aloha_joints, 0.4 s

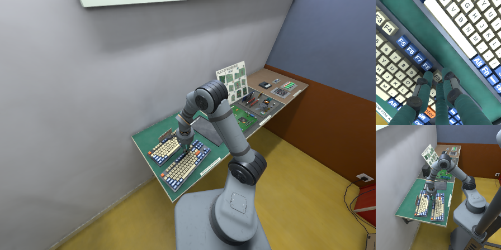R joints 33 -70 38 117 -8 28 78, 462 116 46, 1 0 -100, 74 67 0, 20. Torso joints 853. Base. Camera 18 159 790, 66 -9 -74, -13 -99 0
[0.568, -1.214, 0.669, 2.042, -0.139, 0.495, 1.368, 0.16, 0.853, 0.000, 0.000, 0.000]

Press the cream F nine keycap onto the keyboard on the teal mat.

[0.614, -1.265, 0.700, 2.019, -0.136, 0.487, 1.377, 0.00, 0.852, 0.000, 0.000, 0.000]
